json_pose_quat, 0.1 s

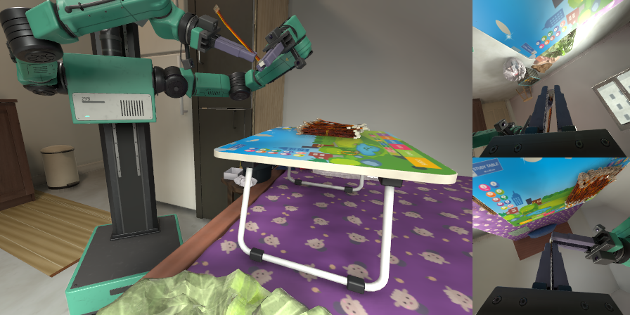R 443 345 947, 45 81 -38, -66 59 46, 2. L 448 379 931, 55 -65 -53, 84 40 38, 12. Camera 962 119 835, -91 33 -23, 34 94 0
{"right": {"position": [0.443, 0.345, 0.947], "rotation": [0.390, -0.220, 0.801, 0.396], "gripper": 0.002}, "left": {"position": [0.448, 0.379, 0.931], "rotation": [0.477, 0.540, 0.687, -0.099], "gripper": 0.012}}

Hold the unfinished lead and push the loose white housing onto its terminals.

{"right": {"position": [0.444, 0.348, 0.944], "rotation": [0.389, -0.221, 0.802, 0.395], "gripper": 0.000}, "left": {"position": [0.449, 0.382, 0.929], "rotation": [0.482, 0.566, 0.664, -0.083], "gripper": 0.000}}
